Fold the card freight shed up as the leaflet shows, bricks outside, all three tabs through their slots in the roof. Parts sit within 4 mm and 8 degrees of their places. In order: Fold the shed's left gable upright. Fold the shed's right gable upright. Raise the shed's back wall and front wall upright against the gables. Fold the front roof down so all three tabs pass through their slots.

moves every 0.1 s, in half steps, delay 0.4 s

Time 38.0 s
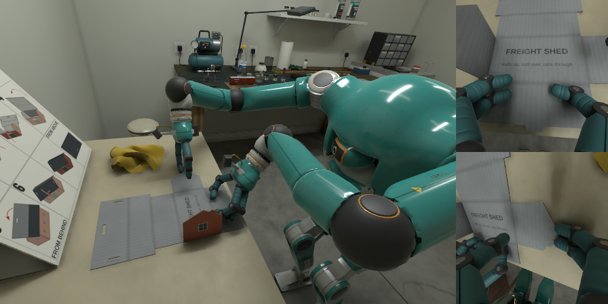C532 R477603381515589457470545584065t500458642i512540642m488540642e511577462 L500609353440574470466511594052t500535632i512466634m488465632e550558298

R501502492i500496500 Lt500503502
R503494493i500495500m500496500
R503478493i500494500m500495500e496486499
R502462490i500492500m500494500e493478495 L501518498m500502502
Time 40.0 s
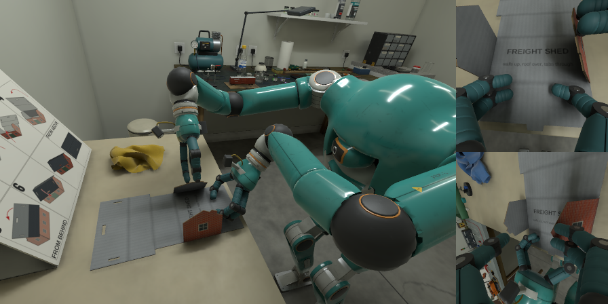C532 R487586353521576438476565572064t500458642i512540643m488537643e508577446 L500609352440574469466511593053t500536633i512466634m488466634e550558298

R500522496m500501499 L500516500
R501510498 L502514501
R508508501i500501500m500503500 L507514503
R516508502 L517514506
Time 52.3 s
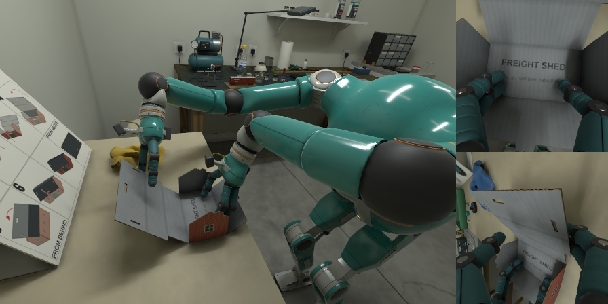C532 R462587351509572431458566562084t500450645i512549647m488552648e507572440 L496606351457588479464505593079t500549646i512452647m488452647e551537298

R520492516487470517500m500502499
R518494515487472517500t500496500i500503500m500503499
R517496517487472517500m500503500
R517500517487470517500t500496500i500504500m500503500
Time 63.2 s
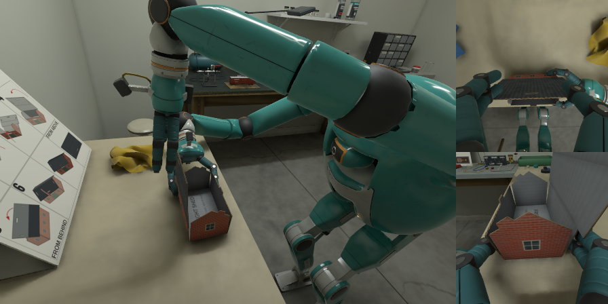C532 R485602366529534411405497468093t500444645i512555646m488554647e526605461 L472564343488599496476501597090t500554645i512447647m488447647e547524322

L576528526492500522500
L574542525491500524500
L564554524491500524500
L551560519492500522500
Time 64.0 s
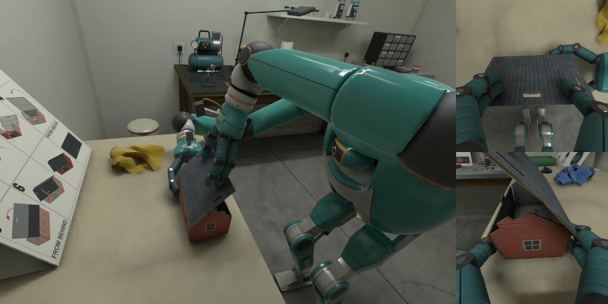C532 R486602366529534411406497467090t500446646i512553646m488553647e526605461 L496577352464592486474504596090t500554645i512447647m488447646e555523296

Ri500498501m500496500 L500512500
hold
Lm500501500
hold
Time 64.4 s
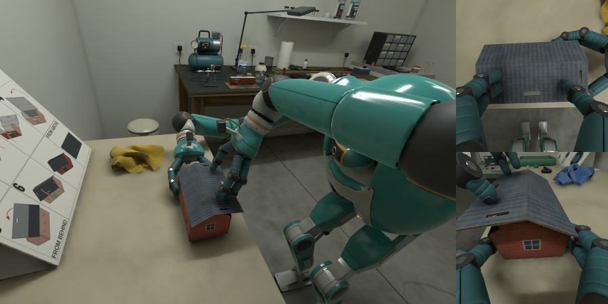C532 R486602366529534411405497468090t500446646i512553646m488552647e526605461 L501587354453587483474505596090t500554645i512447647m488447646e555525295

Rm500497500
Rt500503500i500499500m500498500 Lm500502501
hold
Rt500502500
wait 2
Rm500498500
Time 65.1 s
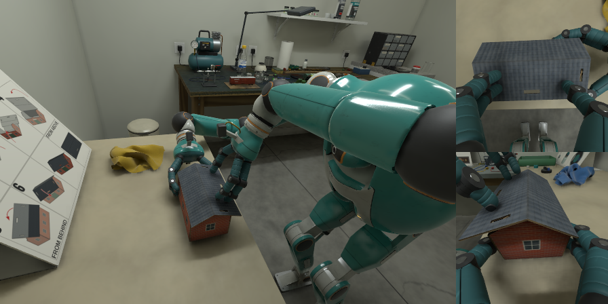C532 R485602366529534411405497468090t500446646i512552647m488552647e526605461 L501588354453587483474505596090t500554645i512447647m488446646e555525295

Ri500500499 Lm500502500
hold
Rt500501500m500499500
hold
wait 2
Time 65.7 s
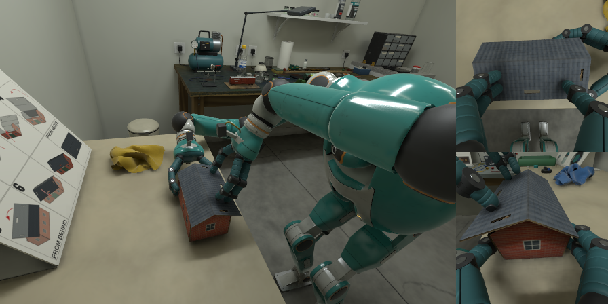C532 R486602366529534411405497468090t500446645i512553647m488553647e526605461 L501588354453587483474505596090t500554645i512447647m488447647e555525296

L497506501
L496510500
L496514499
L496512499
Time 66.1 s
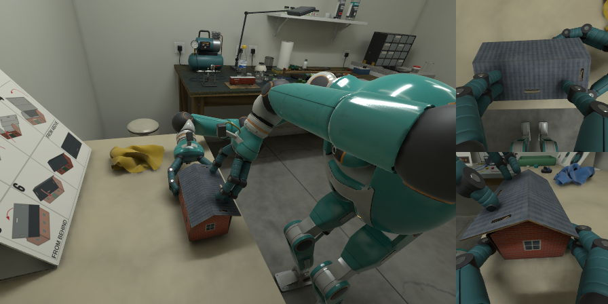C532 R486602366529534411405497468091t500445645i512553646m488553647e526605461 L501588354453587483474505596090t500554645i512447647m488447647e555525296

L498508499
hold
hold
hold
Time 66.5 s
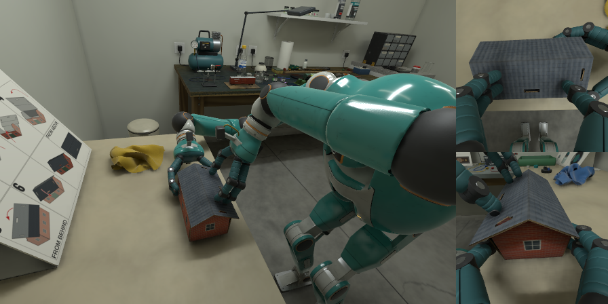C532 R486602366529534411405497468091t500445645i512553646m488553647e526605461 L500590354453587483474505596090t500554645i512447647m488447647e554526296

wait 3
Rt500505501i500497501m500495500 L496508499
Rt500507501i500496501m500494500 L494514498
Ri500495501 L495518496
Rm500494500 L495522496
Ri500494500m500493500 L495520496
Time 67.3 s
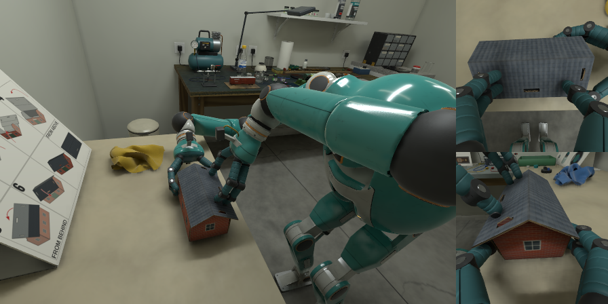C532 R486602366529534411405497468091t500445645i512553646m488553647e526605461 L500590354453587483474505596090t500554645i512447647m488447647e554527296

Rt500504500
Lm500503501
hold
Rt500503500i500496500m500495500
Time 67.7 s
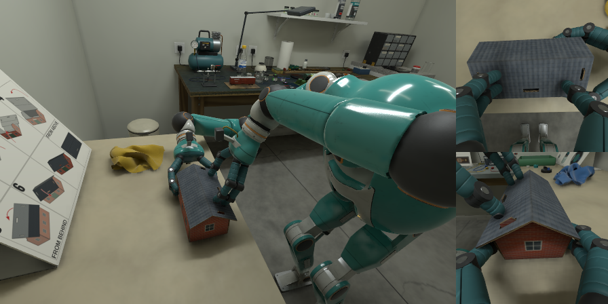C532 R486602366529534411405497468089t500447646i512553646m488553647e526605460 L499591354453586483474505596090t500553645i512447646m488446646e554527296

Rt500501500i500499500m500498500 L497510497t500501501m500504501
Rt500499500i500501500m500501500 L499498497i500501501
Rt500498500i500502500m500502500 L501488498
R500498504t500497500i500504500m500504500 L504478500
R491498529t500496500i500505500m500505500 L512470502m500499500
R482496555t500491500i500508500m500508500 L516468502m500498500
R478486571m500507500 L520468503t500500499i500500499
R483472573 L520468503t500499499
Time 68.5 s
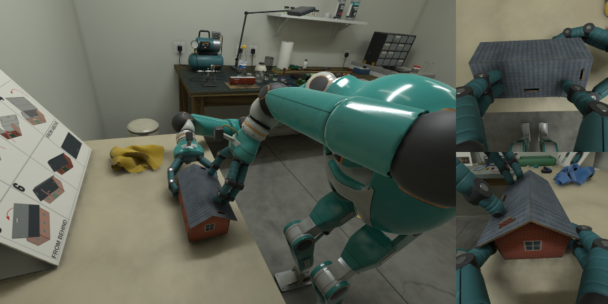C532 R485602366530534411405497467092t500445646i512555646m488554647e526605461 L500589353453587483474505596089t500554646i512447647m488449647e554527295

R492448574 L521468501
R498434568t500499500 L521470501i500499500
R502454541 L520468503
R501486513 L520468503
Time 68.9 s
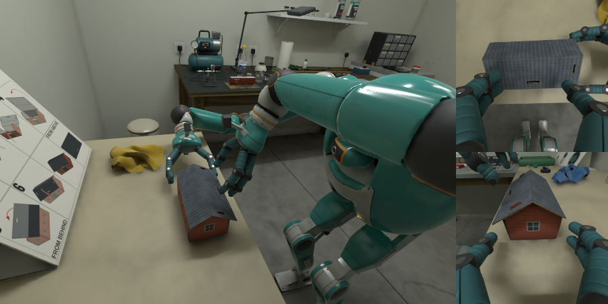C532 R482600378529534411405496468108t500437646i512562646m488562647e526603466 L503582354453587483474505596089t500554646i512448647m488448647e556523295

R500500500 L520468503
L518470503
L512482502e508484501
Le506488502
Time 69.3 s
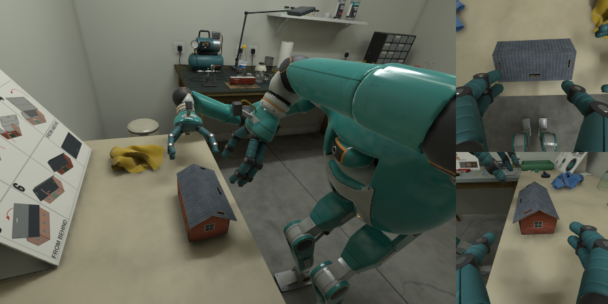C532 R482589389529535411405496468110t500436646i512563646m488563647e526598474 L508575355453587483474505596089t500554645i512447646m488448647e558519294

R500500500
hold
hold
hold
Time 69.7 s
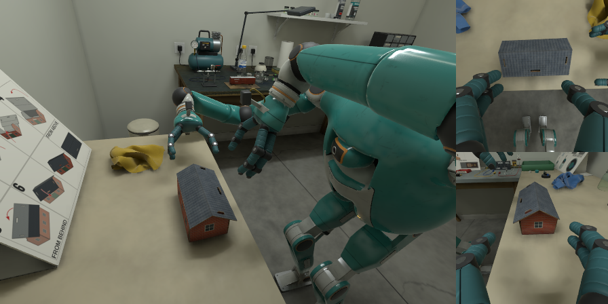C532 R482590389529534411405496467110t500436646i512563646m488563647e526598474 L511570355453587483474505596089t500554645i512447646m488448647e560515294

hold
hold
hold
hold
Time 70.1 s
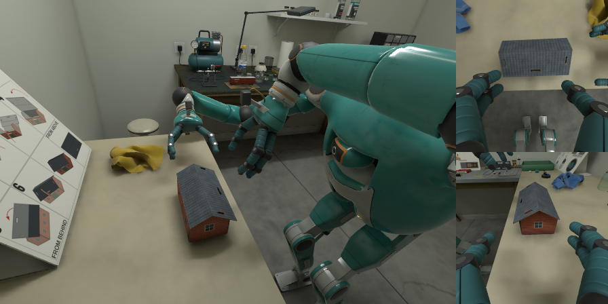C532 R482589389529534411406496467110t500436646i512563646m488563647e526598474 L511570355453587483474505596089t500554645i512447646m488448647e560515294

hold
hold
hold
hold
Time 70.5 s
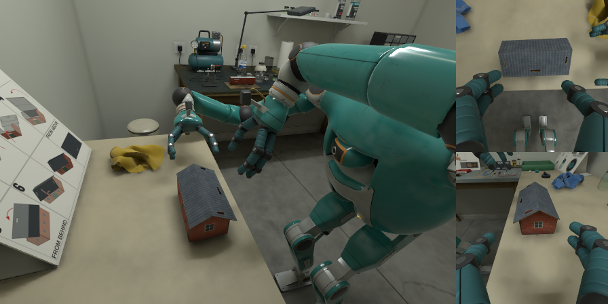C532 R482589389529535411405496468110t500436646i512563646m488563647e526598474 L511570355453587483474505596089t500554645i512447646m488448647e560515294

done
